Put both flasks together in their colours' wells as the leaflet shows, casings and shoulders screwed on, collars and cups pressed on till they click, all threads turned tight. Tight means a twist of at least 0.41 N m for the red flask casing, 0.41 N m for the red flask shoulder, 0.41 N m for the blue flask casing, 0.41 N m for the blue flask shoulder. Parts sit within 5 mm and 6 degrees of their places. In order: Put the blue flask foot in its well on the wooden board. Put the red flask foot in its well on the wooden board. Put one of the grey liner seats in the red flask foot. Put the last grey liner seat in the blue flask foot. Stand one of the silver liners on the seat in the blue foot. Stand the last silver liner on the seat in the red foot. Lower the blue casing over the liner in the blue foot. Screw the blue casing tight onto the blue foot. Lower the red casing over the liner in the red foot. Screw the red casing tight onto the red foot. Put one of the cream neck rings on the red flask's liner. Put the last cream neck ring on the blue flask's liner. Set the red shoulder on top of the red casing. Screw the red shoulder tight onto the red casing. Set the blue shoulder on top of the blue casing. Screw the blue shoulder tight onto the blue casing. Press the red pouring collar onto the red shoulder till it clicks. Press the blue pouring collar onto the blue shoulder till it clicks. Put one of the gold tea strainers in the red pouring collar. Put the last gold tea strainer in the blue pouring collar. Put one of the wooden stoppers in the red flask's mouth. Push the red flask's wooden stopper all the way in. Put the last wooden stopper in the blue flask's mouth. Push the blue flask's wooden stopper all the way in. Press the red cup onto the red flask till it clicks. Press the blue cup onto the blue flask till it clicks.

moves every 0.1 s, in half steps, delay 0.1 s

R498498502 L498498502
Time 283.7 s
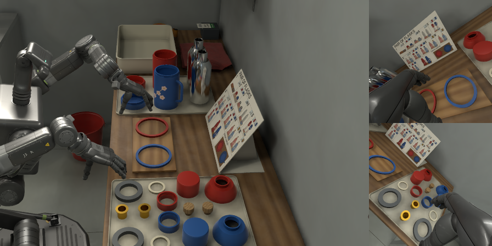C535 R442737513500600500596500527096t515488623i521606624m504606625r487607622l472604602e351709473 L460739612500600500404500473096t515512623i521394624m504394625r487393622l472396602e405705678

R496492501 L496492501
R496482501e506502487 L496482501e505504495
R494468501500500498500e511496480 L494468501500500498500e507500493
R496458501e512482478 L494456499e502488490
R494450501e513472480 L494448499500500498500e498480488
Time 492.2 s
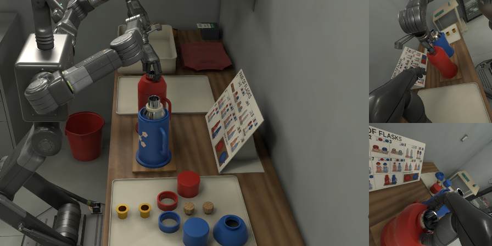C535 R474724658500600500553500415050t515513624i524578625m506578625r490543556l478542551e454669602 L450704728500600500450500587096t515530612i521377613m504377614r488376610l471381590e375694757

hold
R502498498t506528494i498484497m499488497
R502496498500498500500t503513499i499493499m500495499
R502494498500480500500t499500500i500501500m501500500
R500494498500456500500t499499500m500501500
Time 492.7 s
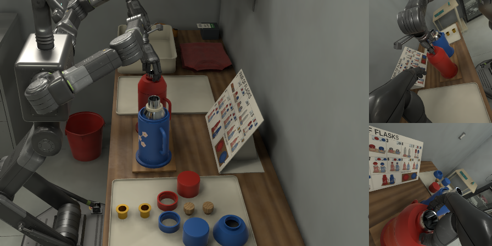C535 R474724658500600500557500418052t516512625i524579625m506578625r490543556l478542551e454669601 L450704728500600500450500587096t515530612i521377613m504377614r488376610l471381590e375694757

R500494496502428500500t498499500i500501500m500502500e512474455
R500496496502406500500t499498500i500501500m500502500
R498496498500394500500t499496500i500503500m500503500
R498498498500394500500t500493500i500508500m500508500r500500503l500498504e533518419
R500498498500394500500t500495500i500506500m500508500r500499503l500499503
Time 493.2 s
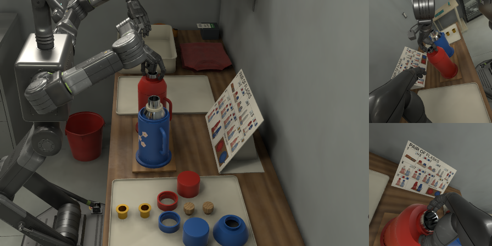C535 R474723658500600500599500485062t515507625i524584626m506584625r490542556l478541551e460666583 L450704728500600500450500587096t515530612i521377613m504377614r488376610l471381590e375694758

R500500498500394500500t500498500m500504500r500498507l501498506
R500498498500392500500r500499504l501499502
R498500498500394500500r500499503l500500502
R498500498502398502500i499500500r500500502l500500502e514546431
R498500498502402502500l500500503
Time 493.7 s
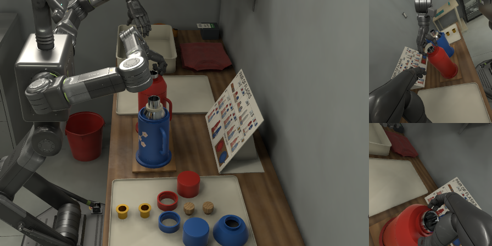C535 R474724658501600499576500565068t515505625i524587626m506588625r490541562l478540556e465674565 L450704728500600500450500587096t515530612i521377613m504377614r488376610l471381590e375694758

R502498498500404500500r500500502l500500502
R502498498500404500500r500500502l501500502
R500498498500406502500r500500502
R500500498502404502500
R498500498500400500500e506542547
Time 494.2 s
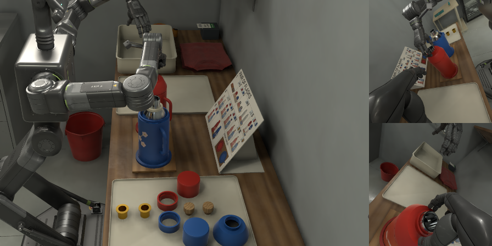C535 R474723658500600499492501600068t515505625i523587625m506588625r490541566l479539560e468690559 L450704728500600500450500587096t515530612i521377613m504377614r488376610l471381590e375694758

R498500498500396498500e502522566
R498498498502402498500
R498500498502420500500
R496504496500444500500
R498500496500472500500
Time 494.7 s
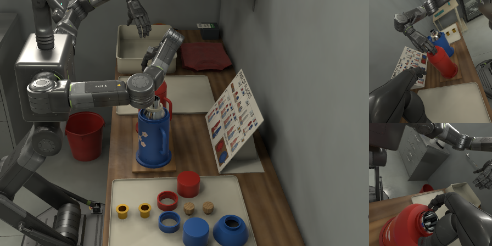C535 R474724658500600500425500566068t515505625i523587626m506588625r490541566l479540560e468695575 L450705728500600500450500587096t515530612i521377613m504377614r488376610l471381590e375694758

hold
hold
hold
Lt502498501
Lt527481508i501495497m500496500
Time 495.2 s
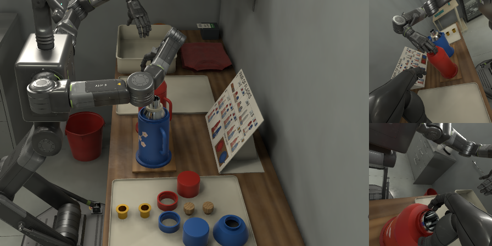C535 R474724658499600500423499563068t515505625i523587626m506588625r490541566l479540560e468695576 L450704728500600500450500587096t516530612i521377613m504377614r488376610l471381590e375694757

Lt555451503i503488492m500490499r499495498l498499499
R498498498 Lt562421486i505483487m500477493r497488494l495498498
Lt535405464m500476489r495482489l491496495
Lt489411458i503492492r496487491l491498497
Lt472443472i501496496r498494495l494499498
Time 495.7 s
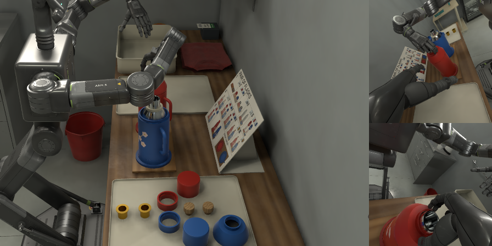C535 R474724658500600500423500563068t515505625i523587626m506588625r490541566l479540560e468695576 L450704728500600500450500587055t581424588i526359599m504349604r483358601l463379588e375694758

Lt482476487i500499500
Lt491498500i495514514m500513511r500505504l499499499
Lt494516510i490546529m500559523r501533519l501513510
Lt484531513i491576527m501597498r504582509l508553515
Lt474542506i496576512m502588462r507593469l515578489
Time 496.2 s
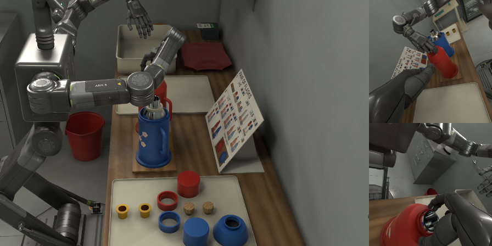C535 R474724658500600500423500563068t515505625i523587625m506588625r490541566l479540560e468695576 L450704728500600500450500587000t553414586i517400626m504408624r484396619l463398601e375694758

Lt469541495m502548454r506563448l514563463
Li501522496r503521458l512528460
Lt488512496l505504480
Lt496504498i500504499m500501494l501501494
R498500498t500503500i500496500m500495500 L503506492500498502500t498503499i500503499r500500499l500500496
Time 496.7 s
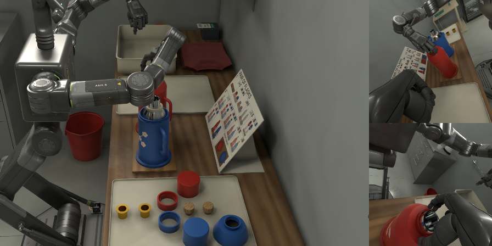C535 R474724658500600500423500563068t515505625i523587626m506588625r490541566l479540560e468695576 L450704728500600500450500587000t523453581i517450625m506456578r490460567l478462563e375694758

Rt500509500i500490500m500490500 L513524483496494506500i500499500
R498502498t500511500i500489500m500488500 L524546472489488509500i500501500
R500502496t500510500i500488500m500488500 L537566463485484513500
R500504498500508500500t501502500i500500499m500500499 L544578456483482517500
R500504498500526500500t501514498i500496499m500497498r500500498l500500498e504498478 L546584452481480516500
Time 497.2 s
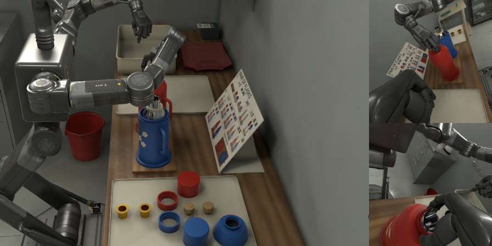C535 R474724658500600500423499564053t514510625i524578626m506578626r490541566l479540560e468695576 L456716722492599491442503582000t521456581i517452625m506457574r490460567l478462560e376694758

R500504496498548498500t503526496i499491498m500492497r500500497 L546584452481480516500
R500504496500574500500t504530495i499488499m500489498l501500497 L546584452481478516500
R500502496500592500500t505530494i498483498m499486497r500500497e500480424 L546584454481478516500
R498504496500600500500t505530494i498483497m499485497r500500497l501500498 L546584454481478516500e550504496
R498504498500596500500l500500498 L544582456483480515500e555512495
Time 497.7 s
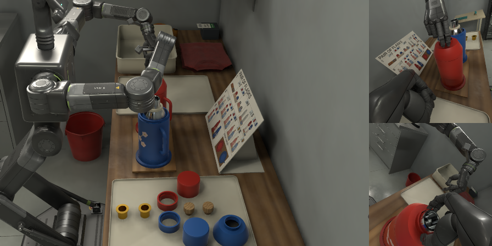C535 R474725658500600500479500598050t513513624i524578625m506578625r490541562l479540556e468690560 L469740707479593470426505567000t521456581i517452625m506457574r490460567l478462560e388691756

R498504498500592500500t506530494i498483497r500500497l500500498 L542580455483480515500
R498504498500592500500 L544578456481480514500
R496504498500594500500r500501497l500501498e494464499 L544580456481480514500e561530485
R496504498500594500500e485436531 L542580455483480515500e558544483
R496504500500596500500 L542580457483480515500e554554481
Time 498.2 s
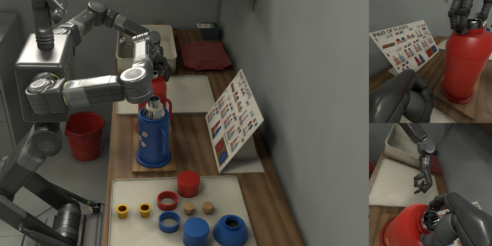C535 R474725658499600500558500582050t513512624i525577625m506577625r490541558l479540553e465676558 L480761695472583451415503553000t521456581i517452625m506457574r490460567l478462560e404697753

R496504500498596498500t507531493r499501498l500501498 L540574459483480515500e550560478
R496502500500580498500 L531562467487484511500e536558481
R498502498500560498500 L522542474491488507500e521546486
R500502496500534500500 L513520485
hold
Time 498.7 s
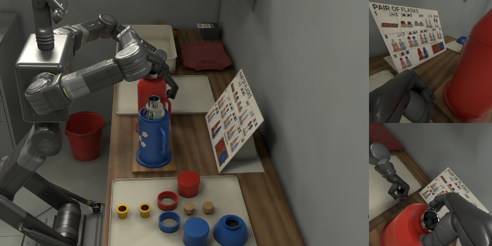C535 R474725658500600500594500535050t514512624i525577625m506577625r490542556l478541551e462666571 L487775688471574440410500543000t521456581i517452625m506457574r490460567l478462560e413709749

hold
R498502498 L498496498500500500500
Rt507536492i497482497m500485496r500501500 L498500496
Rt508539490i497480496m500483495 L493516485
L486534473e496530496
Rt508540489 L479546460498500500500e495544494
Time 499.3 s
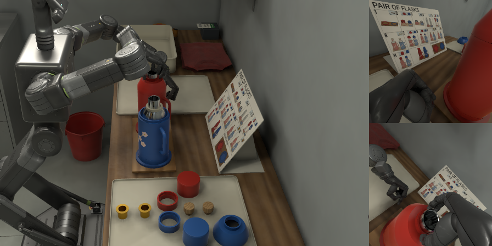C535 R474725658500600500594500534050t514512624i524577625m506577625r490543556l478541551e462666571 L487778686472574440409500542000t521456581i517452625m506457574r490460567l478462560e413712748

L478548454e499540492
L480538456e501526494
L483522462
L486508473
R500502500500504500500 L490502481
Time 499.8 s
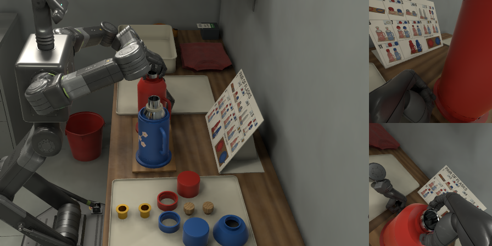C535 R474725658500600500594500534050t515512624i524577625m506577625r490543556l478541551e462666571 L482787676472574439409500542000t521456581i517452625m506457574r490460567l478462560e413718747

R500504500500512500500 L491498483
R500504498500520500500 L490498481
R500506496500532500500
R500508496500544498500 L491500483
R498508496500550498500e498514552
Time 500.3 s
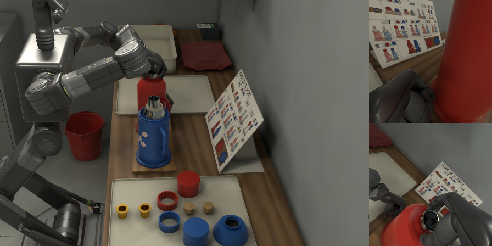C535 R474725658499600500598501522050t513512624i524577625m506577625r490543556l478541551e461665574 L482787675473574439409501541000t521456581i517451625m506457574r490460567l478462560e412717747

R498508496500550500500t512540489e502526548
R500508498500550500500
R500508498498550500500t516540489 Li501503499
R498508496498552500500
R498508496500552500500t519540489i496482496
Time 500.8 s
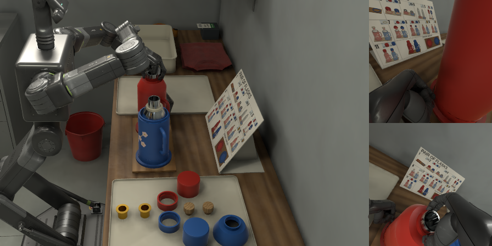C535 R474725658500600500598500480049t508512624i525575625m507577625r490543556l478541551e460668584 L482787674473574439409501541000t521456581i517449626m506457574r490460567l478462560e413717747

R500508496500552500500 Li501505499
R500508496500552500500t520541489m499482495e486508547
R501508494500552502500e482498543 Li501510497
R499508494500554502500t521541488
R499508494500554500500 Li502512497
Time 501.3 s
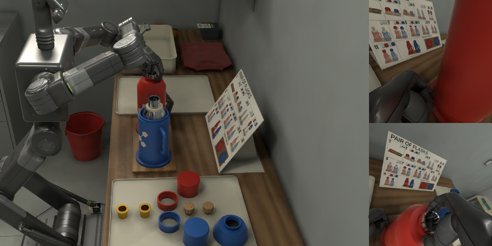C535 R474725658500600500582500443049t509512624i525575625m507577625r490543556l478541551e457668594 L482787673473574439409501541000t521456581i516444627m506457574r490460567l478462560e413717747

R498508496500552500500t521541488 L487502493i502514496
R498508496500544502500
R498508496500534500500e490508525
R498508496500522500500e492506517 Li503514495
hold
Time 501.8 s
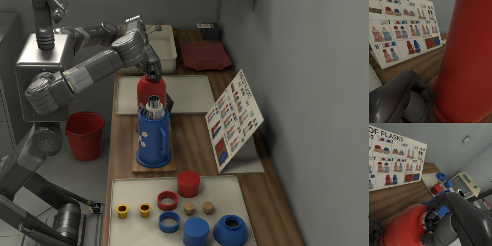C535 R474725658501600500555499417049t512512624i525575625m507577625r490543556l478541551e454669601 L482787674473574439409501541000t521456581i517449625m506457574r490460567l478462560e413717747

Rt519541488i496481496 Li502514495
R498508498
R498506498t515532493i497486497m499486497 L485500491i502513495
R498502498t506511499i499495499m500495499 L492502501
R498496498t500499500i500501500m500501500 L497500512
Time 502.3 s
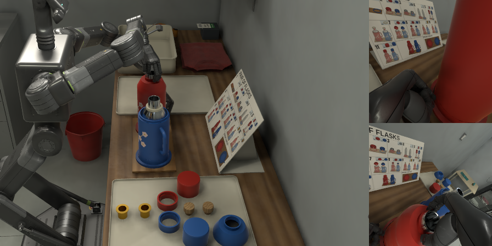C535 R474725658500600500554499416050t512512624i524576625m507578625r490543556l478541551e454670601 L483787675474575439409501541000t521456581i520453625m506457574r490460567l478462560e413718747

Rt500499500i500501500 L500490518i498508496
Rt500499500i500502500m500502500 L513474535
Rt500499500i500502500m500502500 L520458544i498498501
R500492496t501495500i500505500m500505500r500499501l500499501 L520444546i499494503
R501468494t502492500i499510500m500510500r500497503l500499504e488474499 L509434533502502498500t500499500i499493503
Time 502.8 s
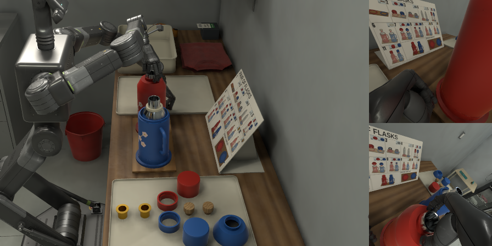C535 R474725658500600500552500415056t512508624i525579625m507581625r490543556l478541551e454670602 L485782683472574439409500542000t521457581i519459622m506457574r490460567l478462560e411715748

R503444484t502490500i499514500m500515500r500498506l500499503e485456491 L494428522506504497500
R516436459500496500500i499512500r500500505l501499506e495452463 L474418526511512491500i499498501
R530446430500492500500t501496500m500506500r500500503l501499504e512462435 L459410539517518485500
R542470407502490500500t501499500i500503500r500500502l501499504e524474412 L454406546520520482500i499498501
R547492398500490500500r500500502l500500502e524486402 L454406546520522482500
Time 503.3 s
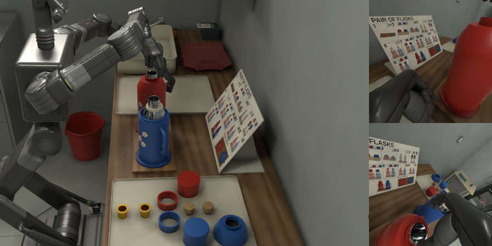C535 R478713650500600500555500416082t514498624i524594625m507596625r490541562l479540557e454661594 L482764691473580447413503549000t521456581i518454624m506457574r490460567l478462560e404706753

R551510394500490500500r500500502e518488401 L452404548519522484500
R549516396500488500500r500500502l500500501e512492403 L452404548519522484500
R547518400500488500500r500500502e510502405 L452406548520522482500
R547520396500488500500e508510404 L450404550522524482500
R549522396500490500500e504514406 L450404550522524482500
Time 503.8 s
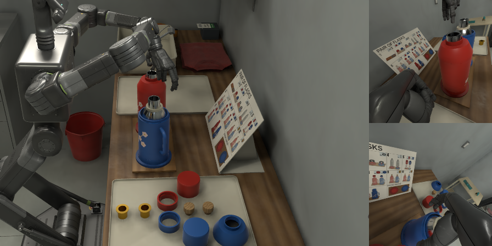C535 R491715624500600500563500422083t515498624i524595625m507596625r490540565l478539560e458658567 L470741705479592467424506565000t521456581i517454624m506457574r490460567l478462560e388698757

R547524398500490500500e498516411 L452406546519522484500
R547528400498490500500 L452406548519522484500
R547532400498490498500 L452408548519522484500
R546538404500490498500 L452410548519522484500
R546544404500490500500e486530425 L456416544517520483500
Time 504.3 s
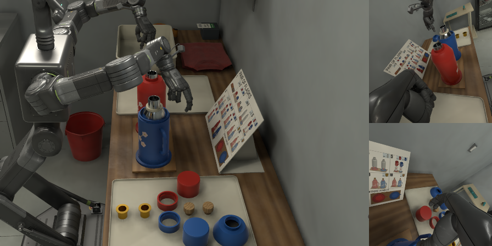C535 R505724595500600500571500429083t515498624i524595625m507596625r490540566l478539560e457665538 L456714720492599490441503581000t521456581i517454624m506457574r490460567l478462560e377695758

R546544404500490500500e482528430 L465442533515516487500
R546544406500490498500e480530434 L476470522511512493500
R546548404500490498500e479534438 L487490511
R546546404500490500500 L498494504500502498500
R546546404500490500500 L500498498
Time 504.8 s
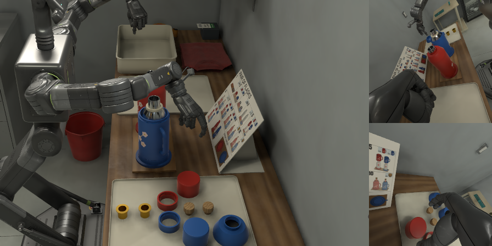C535 R516735573500600500576500436083t515498624i524595625m507596625r490540566l478539560e453672524 L450704728500600500450500586000t521456581i517454624m506457574r490460567l478462560e375695758

R544546405500490498500
R544546405500490498500e479532460
R544546405500490498500e483528468
R546546404500490500500e484530473
R546544404500490500500e490530479
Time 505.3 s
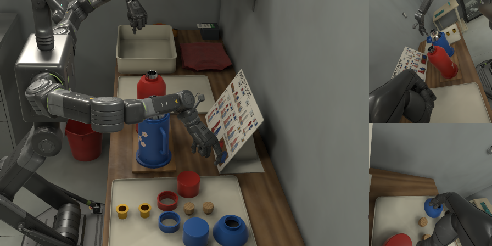C535 R529749546500600500583500444083t515498624i524595625m507596625r490540566l478539560e447682512 L450705728500600500450501587000t521456581i517454624m506457574r490460567l478462560e375695758

R544546405500490498500e493534483
R546546408500490498500e499532492
R544548403500490498500e504536498
R548542406500490498500
R546544408500490498500
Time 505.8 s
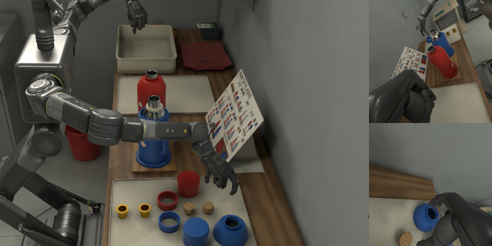C535 R540760524499600500587500451083t515498624i524595625m507596625r490540566l478539560e447689510 L450704727500600500450500586000t521456581i517454624m506457574r490460567l478462560e375695758

R543544417500492498500
R531540438500494498500
R519534463
R507520485
hold
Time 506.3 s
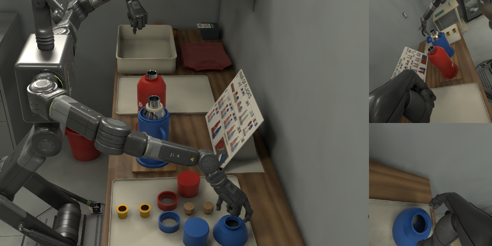C535 R550771504500600500590500457083t515498624i524595625m507596625r490540566l478539560e452701515 L450704727500600500450500587000t521456581i517454624m506457574r490460567l478462560e375695758

R500498502500500500500
hold
hold
hold
hold
hold
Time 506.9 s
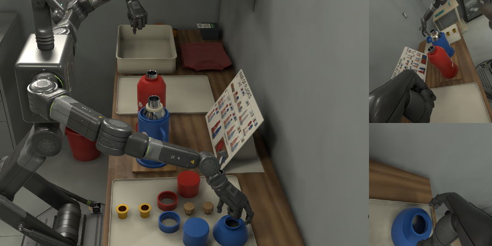C535 R550772504500600500590500457083t515498624i524595625m507596625r490540566l478539560e452701515 L450704727500600500450500587000t521456581i517454624m506457574r490460567l478462560e375695758

L496496500
hold
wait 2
R500508502t500506500i500495500m499495500
R500518502
R500526502m500495500
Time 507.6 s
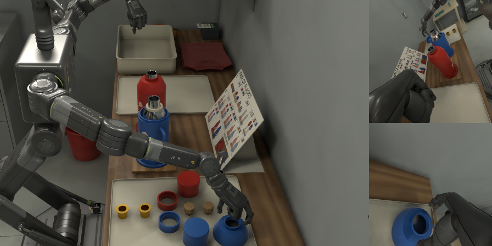C535 R550774505500600500590500457075t515502624i524591625m506592625r490540566l478539560e452702516 L450704727500600500450500587000t521456581i517454624m506457574r490460567l478462560e375695758

R500528502t500506500i500497500m500497500l501500499
R498530502t500501500i500499500m500499500l501500500
R498526500
R498516500t500498500
hold
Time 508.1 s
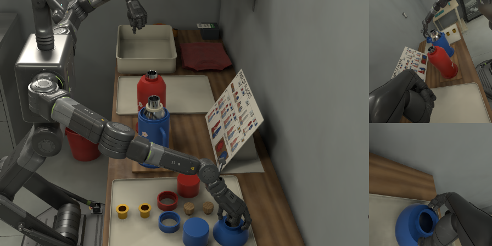C535 R550781505500600500590500457070t515505624i524589625m506590625r490540566l479539560e453707518 L450704727500600500450500586000t521456581i517454624m506457574r490460567l478462560e375695758

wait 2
R498500498t500506500i500495500m500494500
Rt500512500i500489500m500489500
Rt500512500i500488500m500488500
Rt500511500i500488500m500488500
Rt500502500i500499500m500499500
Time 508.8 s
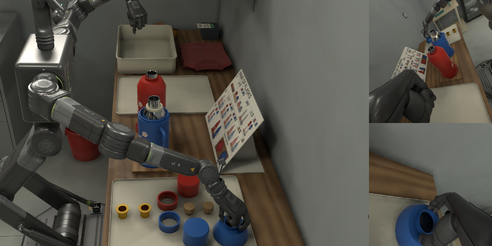C535 R550781505500600500590500457052t515512625i524579626m506580626r490540566l479539560e453707518 L450704728500600500450500587000t521456581i517454624m506457574r490460567l478462560e375695758

Rt501512499i499497500m500497499r500500498l500500498
Rt501521497i499494499m500494498r500500497
Rt501522496i499491498m500491497l501500497
Rt501523496i499487498m500488497r500500497
Rr500500497l501500497
Rt502522496
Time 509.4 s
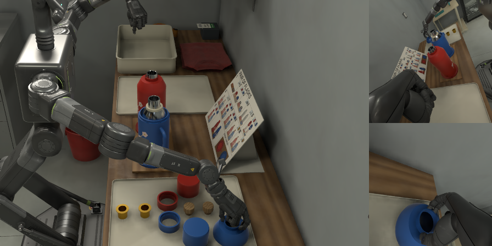C535 R550781505500600500590500457051t515514624i524580625m506580625r490540562l479539556e453707518 L450704727500600500450500587000t521456581i517454624m506457574r490460567l478462560e375695758

Rr500500497l500500498
Rl500500498
hold
R498484502500496500500r500501498l500501498
R493458507500494500500e490466481
R484434521500482500500e475448464
